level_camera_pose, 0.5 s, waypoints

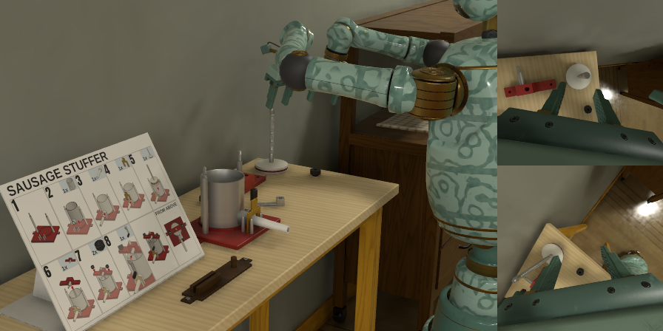R 224 532 2276, -25 96 8, 92 21 34, 71. L 85 513 2147, -22 93 30, 77 -2 64, 50. Base. Camera 727, 0 31 95, 100 0 0
R556633819475596508592521534071 L521628787478593530577498564050 B500500500

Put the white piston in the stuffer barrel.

R556633819475597508592521534071 L521628791478593530580500560050 B500499500
